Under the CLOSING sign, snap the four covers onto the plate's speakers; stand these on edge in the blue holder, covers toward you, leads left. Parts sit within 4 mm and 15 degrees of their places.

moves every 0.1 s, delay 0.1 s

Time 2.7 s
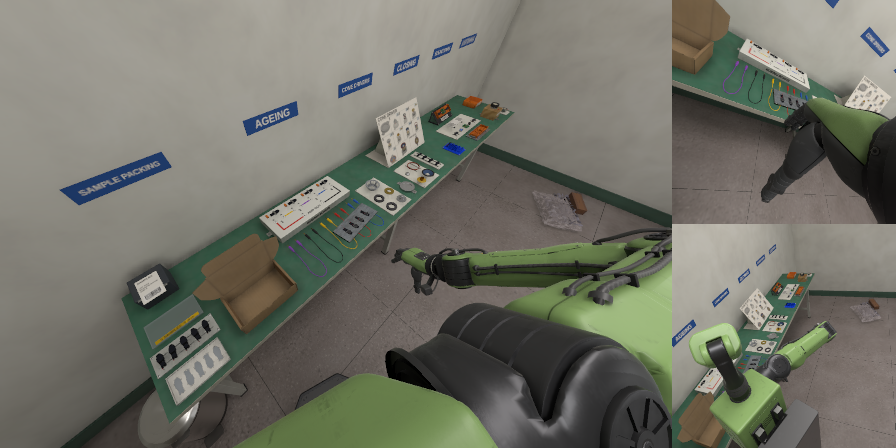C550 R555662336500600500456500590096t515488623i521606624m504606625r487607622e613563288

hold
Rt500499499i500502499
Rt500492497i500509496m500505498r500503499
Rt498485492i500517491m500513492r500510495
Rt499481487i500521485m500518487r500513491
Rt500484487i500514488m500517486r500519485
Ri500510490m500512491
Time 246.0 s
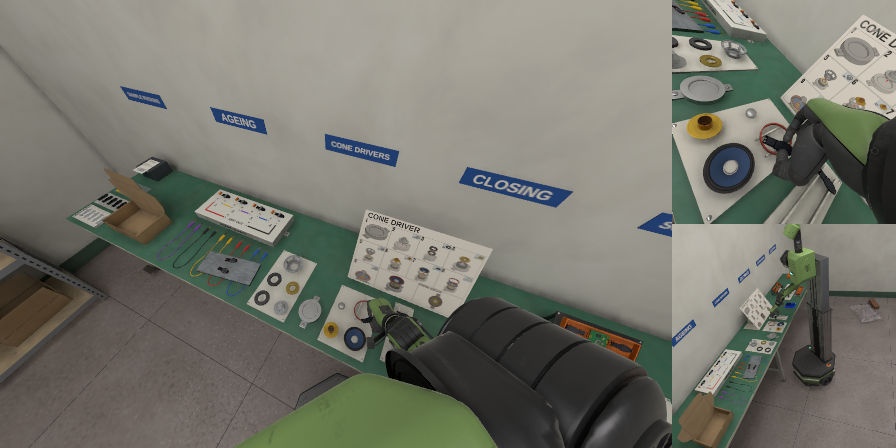C550 R528692310488599496486502599006t518531607i518560609m506543566r490541559e576619227

B500500584
B500500583
R500500500 B500500581
B500500578
B500500575
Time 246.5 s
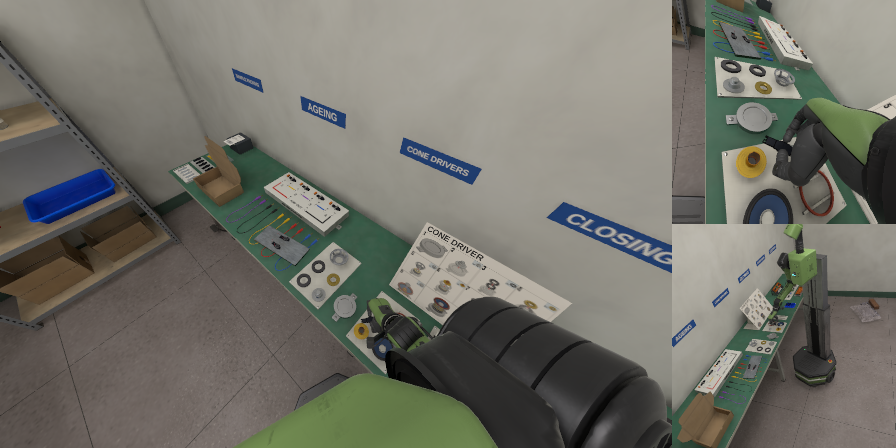C550 R528692310488599496486502599006t518531607i518560609m506543566r490541559e576619227

B500500572
B500500568
B500500562
B500500555
B500500549
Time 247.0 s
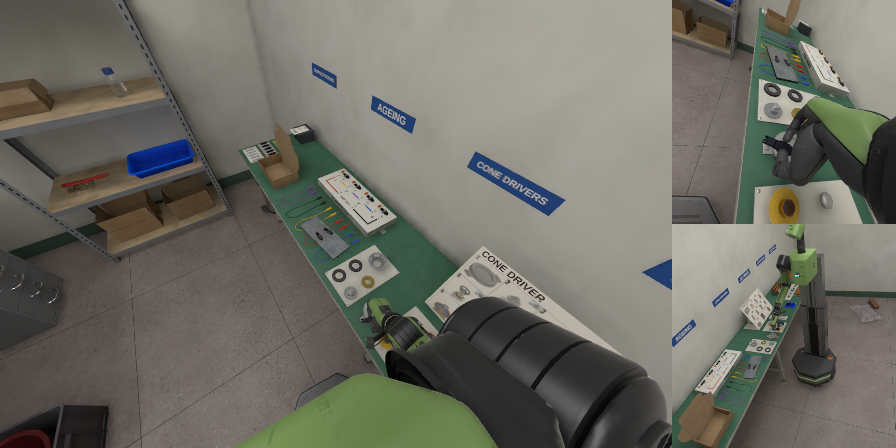C550 R528692310488599496486502599006t518531607i518560609m506543566r490541559e576619228

B500500542
R501500500 B500500535
B500500527
B500500519
R500500499 B500500511
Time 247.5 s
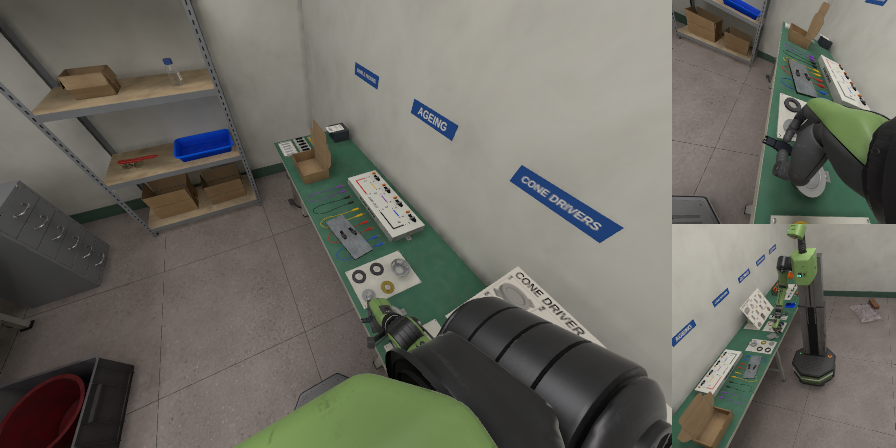C550 R528692310488599496486502599006t518531607i518560609m506543566r490541559e576619229

B501500504
B504500500
R500500500 B510500499
B516500499
B522500500
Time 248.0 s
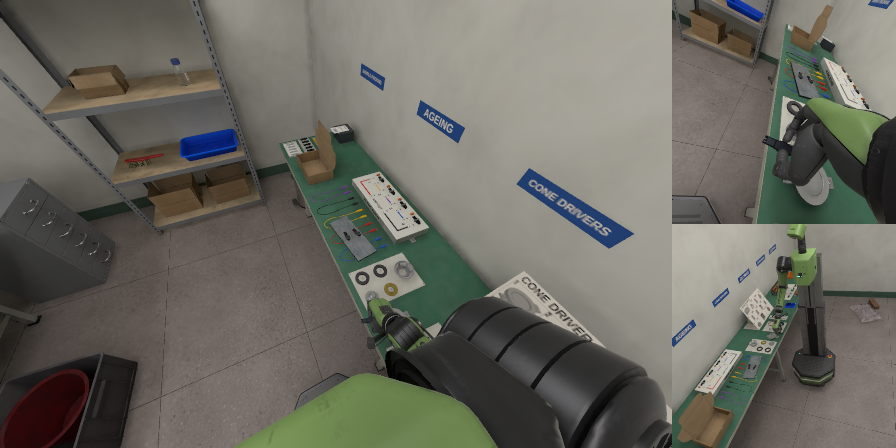C550 R528692310488599496486502599006t518531607i518560609m506543566r490541559e576619229

B527500500
B533500500
B538500500
B543500501
B547500501
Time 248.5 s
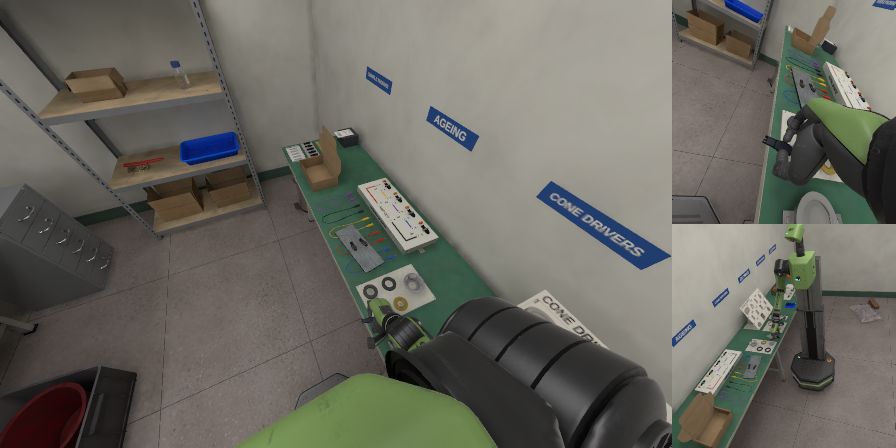C550 R528692310488599496486502599006t518531607i518560609m506543566r490541559e577619228

B552500501
B556500500
B559500501
B563500501
B566500501
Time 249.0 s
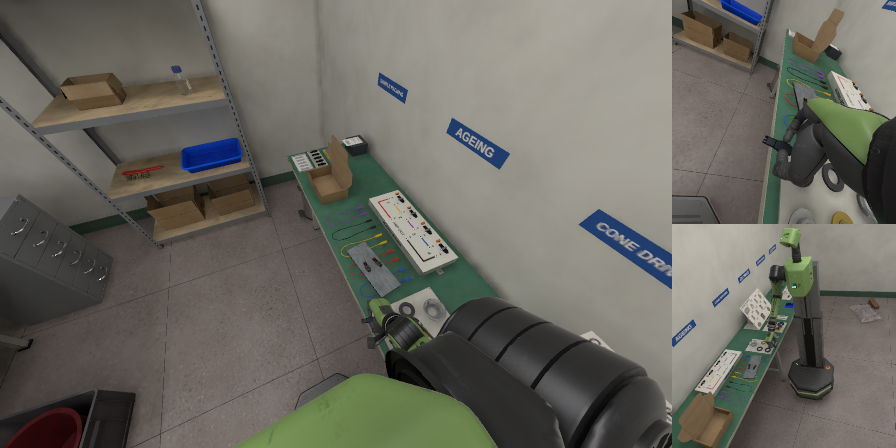C550 R528692310488599496486502599006t518531607i518560609m506543566r490541559e577619227

B569500500
B571500501
B572500501
B572500501
B573500501
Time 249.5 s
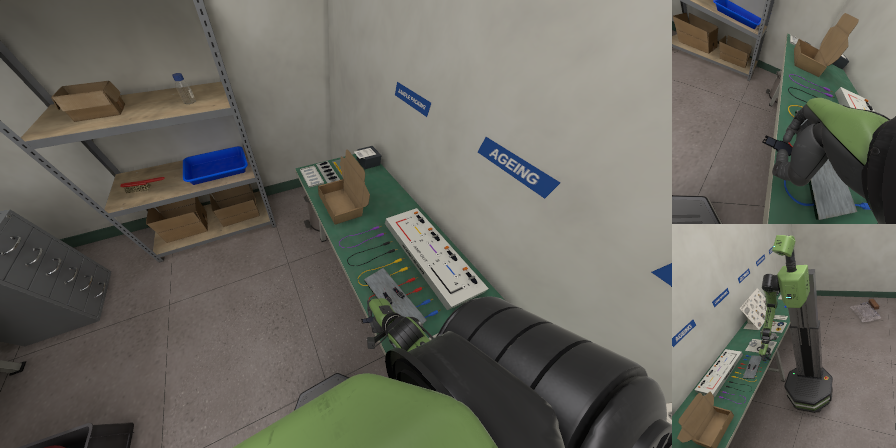C550 R528692310488599496486502599006t518531607i518560609m506543566r490541559e578619226

B575500501
B574500500
B573500500
B572500501
Rt500504497i500496498m500501500 B571500501
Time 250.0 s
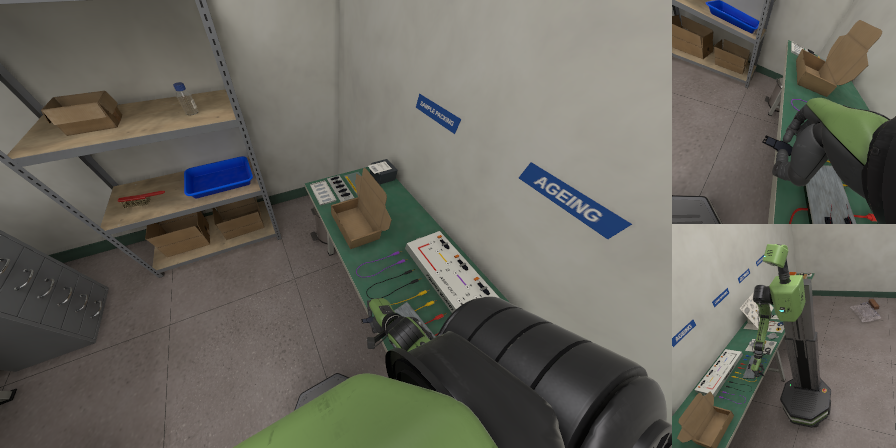C550 R528692310488599496486502599006t518531607i518560609m506543566r490541559e578619225

B567500501
B566500501
B562500501
B559500500
B555500500
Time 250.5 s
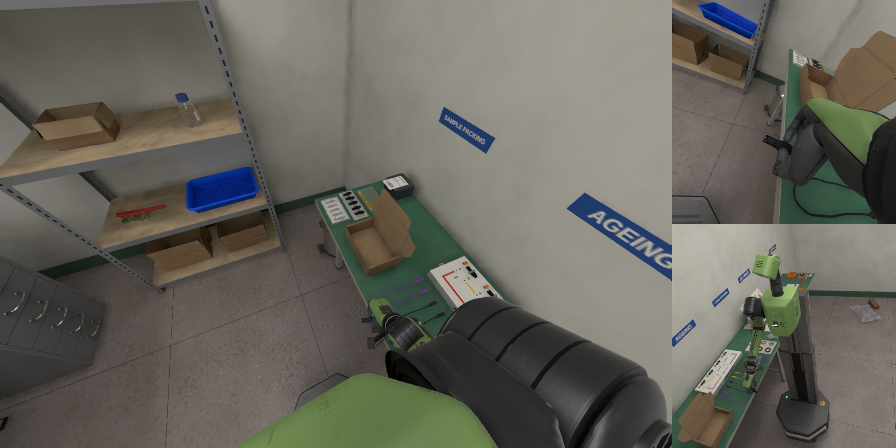C550 R528693310488599496486502599006t518532606i518561609m506544566r490541559e577619226

B552500501
B547500501
B542500500
B537500500
B532500500
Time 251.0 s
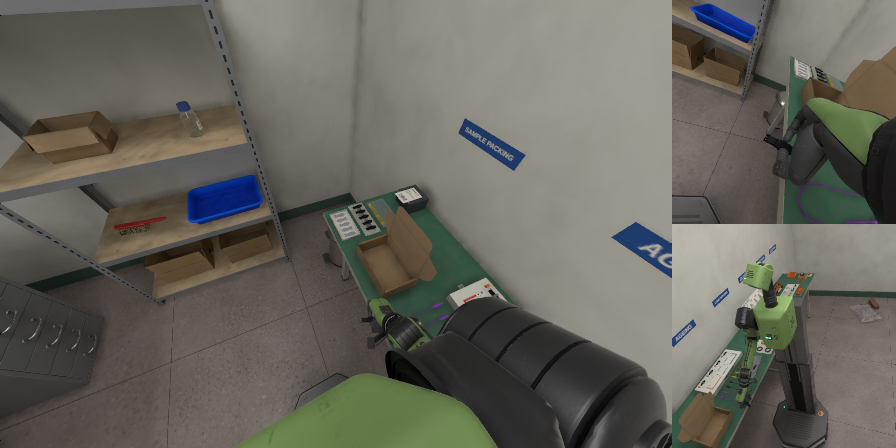C550 R528693310488599496486502599006t518532606i518561609m506544566r490541559e577619227

B527500500
Rt499502499 B521500500
B515500501
B509500500
B504500499
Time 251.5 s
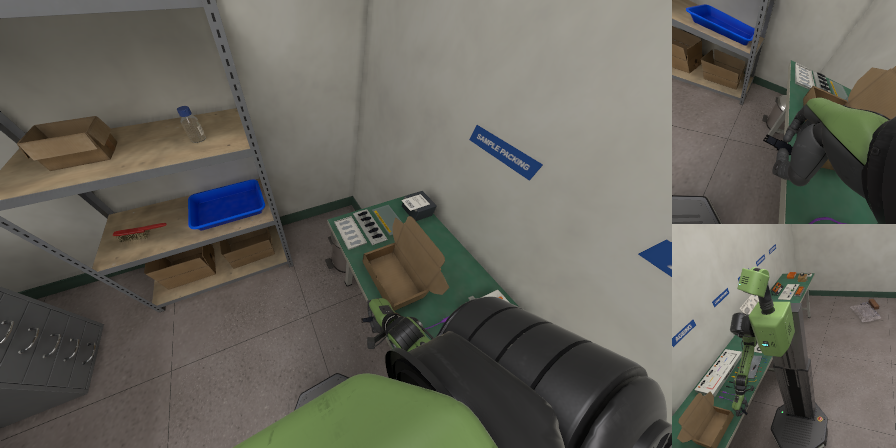C550 R528693310488599496486502599006t518532606i518561609m506544566r490541559e576619228

B501500495
B500500488
B500500478
B500500469
R501500500 B500500461
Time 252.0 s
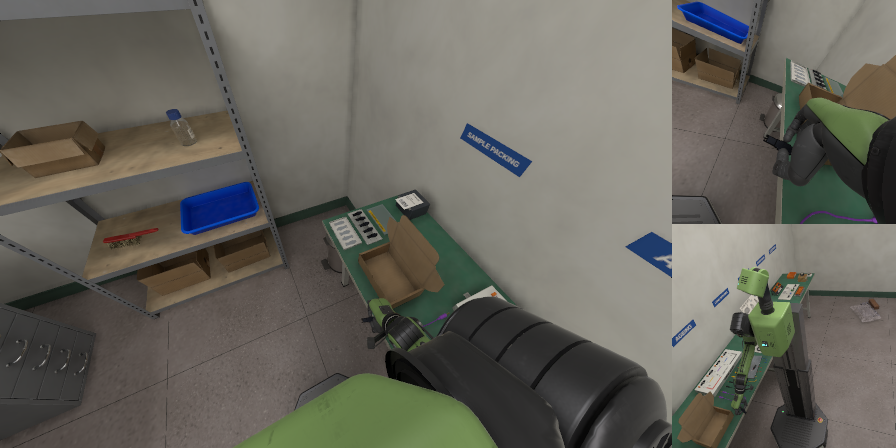C550 R528692310488599496486502599006t518532606i518561609m506544566r490541559e576619230

B500500454
B500500447
B500500440
B500500434
B500500429
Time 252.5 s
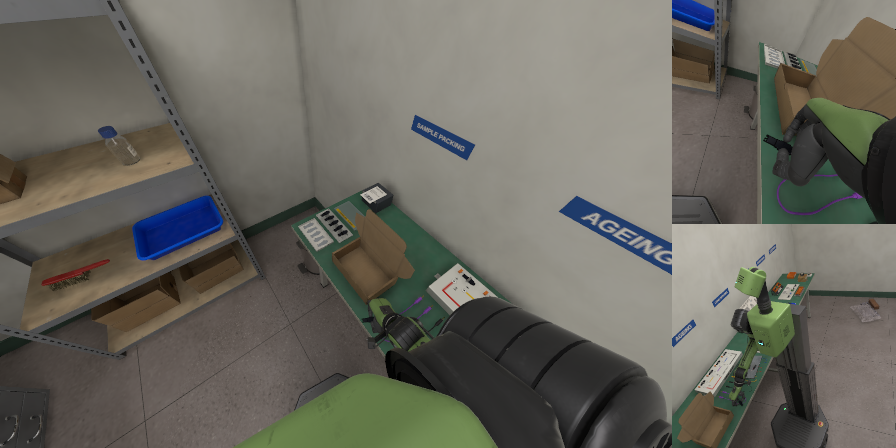C550 R529692310488599496486502599006t518532606i518561609m506544566r490541559e576619231

B500500425
B500500421
B500500419
B500500418
B500500418
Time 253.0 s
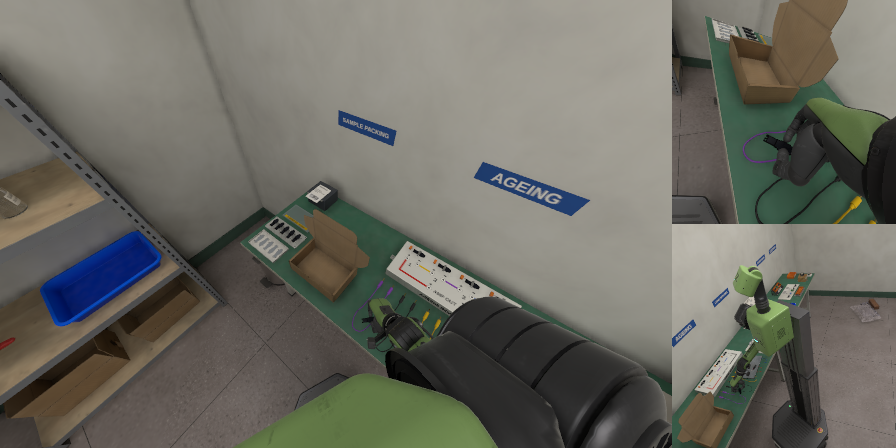C550 R529692310488599496486502599006t518532606i518561609m506544566r490541559e576619231

R501500500 B500500418
B500500420
R500500500 B500500422
B500500426
B500500430
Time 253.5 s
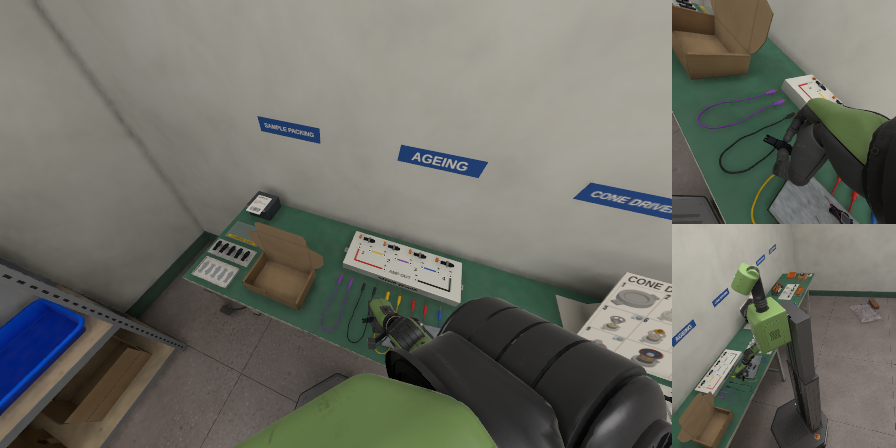C550 R529693310488599496486502599006t518532606i518561609m506544566r490541559e576619231

B500500435
B500500442
Rt499501499i501494497 B500500448
B500500456
B500500464
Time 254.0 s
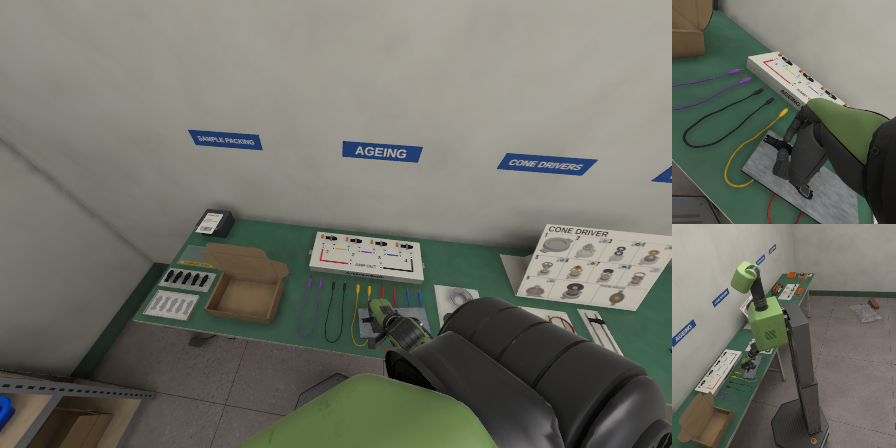C550 R529693310488599496486502599006t518532606i518561609m506544566r490541559e576619231

R499500501 B500500472
B500500480
B500500489
R499500500
hold
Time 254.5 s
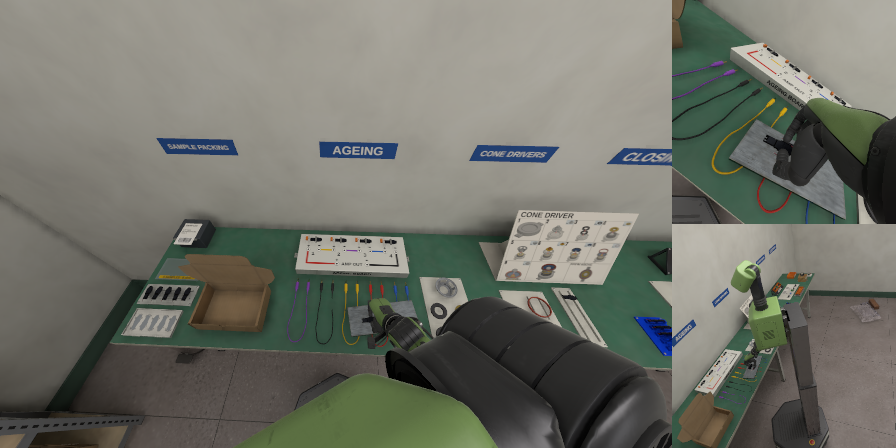C550 R528693310488599496486502599006t518531607i518561609m506544566r490541559e576619230

hold
hold
hold
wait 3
R507505501500502502500
R515511502501505503500
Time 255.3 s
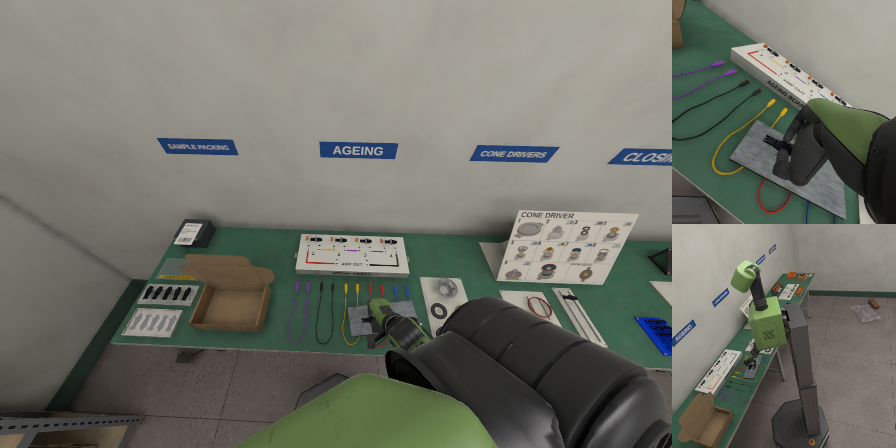C550 R528693310488599496486502599006t518531607i518561609m506544566r490541559e576619229

R522516503501507505500
R526518503501508507500
R523516503501507506500
R517512503501505505500
R509506503
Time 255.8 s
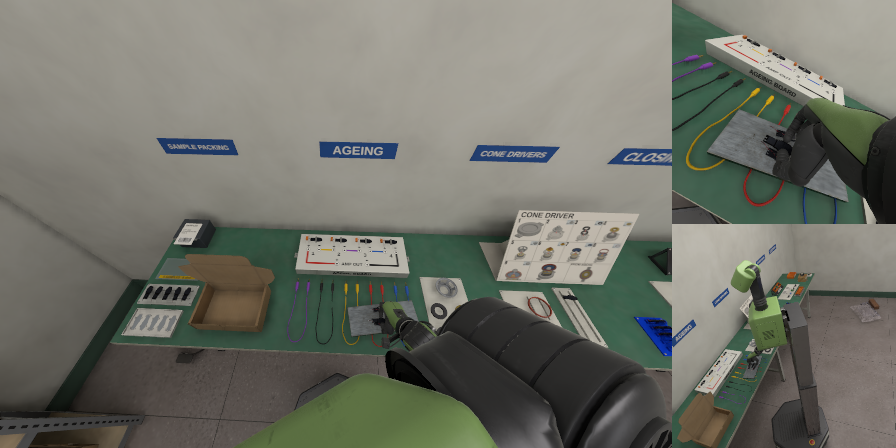C550 R539700311479598499498500600006t518531607i518561609m506544566r490541559e582616233

R504503502500501501500
R501501501
hold
hold
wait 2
R499505499501499500500
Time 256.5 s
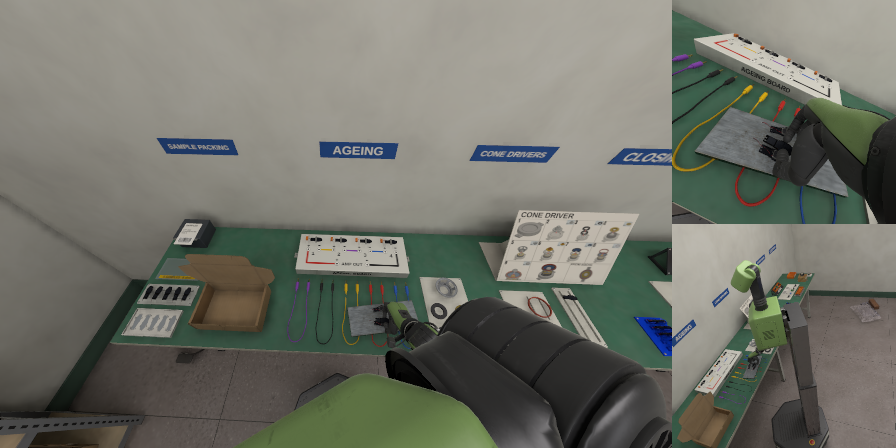C550 R541702312476597501501499600006t518531607i518561609m506544566r490541559e584615234

R499510498503497501500
R499512498504496501500
R499511498504497501500
R500510501503498500500
R500508503
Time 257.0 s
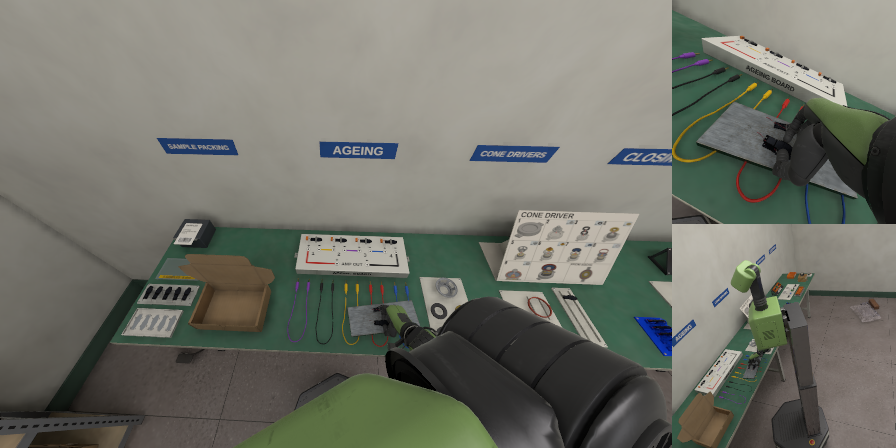C550 R541707311475597504496494600006t518531607i518561609m506544566r490541559e581617233

hold
hold
R501500500
hold
hold
